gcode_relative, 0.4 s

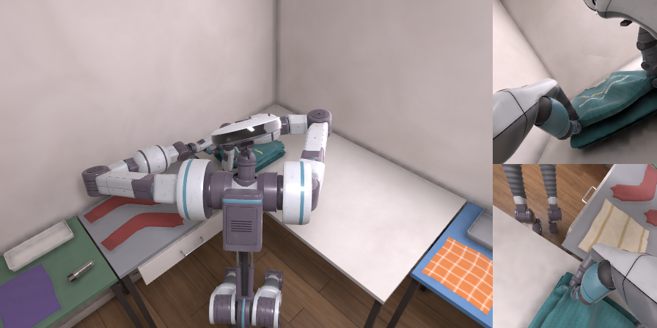R 535 92 67, 44 -40 -80, -60 54 -60, 0, tips 15 45 153, 25 63 154, 6 64 155. L 685 234 72, 44 -39 -81, -60 54 -59, 0, tips 20 -46 154, 25 -68 156, 5 -66 155. Base. Camera -788 -133 1292, 74 10 -66, 9 -99 -5

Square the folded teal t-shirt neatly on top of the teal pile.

T1 G91 G1 X-5.5 Y5.2 Z-1.4
T2 G91 G1 X-5.6 Y3.5 Z-1.2 A0.0 B0.0 C0.0 S0.0
